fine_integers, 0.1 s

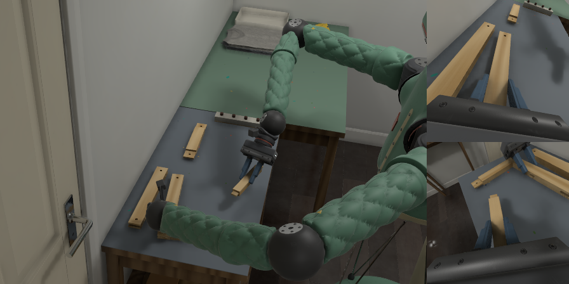R 589 87 71, 23 72 -65, 95 -31 0, 25. L 803 256 19, 12 -80 -59, -99 -15 0, 40. Camera 435 1500 1156, 16 -81 -56, -97 -23 6
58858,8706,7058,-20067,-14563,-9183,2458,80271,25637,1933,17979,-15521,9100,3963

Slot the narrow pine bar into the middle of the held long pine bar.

60489,10645,7114,-21527,-12937,-10019,49,80246,25632,1799,18013,-15547,9086,2953
